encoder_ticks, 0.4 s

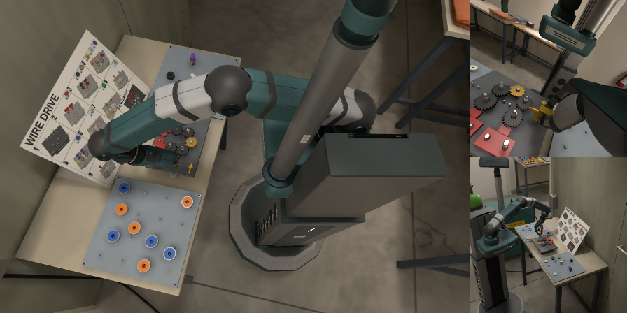R joints -96 61 66 92 -153, 36 488 962, 28 -7 -96, -26 -97 0, 3, tips 16 34 124, 16 59 126, 6 44 68. Torso joints 728. Base. Camera -324 330 1827, 39 -5 -92, -2 -100 5
953,2742,2804,3100,306,3,16,34,124,16,59,126,6,44,68,728,0,0,2048

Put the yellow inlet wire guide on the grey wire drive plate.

952,2766,2772,3132,293,0,16,39,123,17,54,125,6,44,69,728,0,0,2048
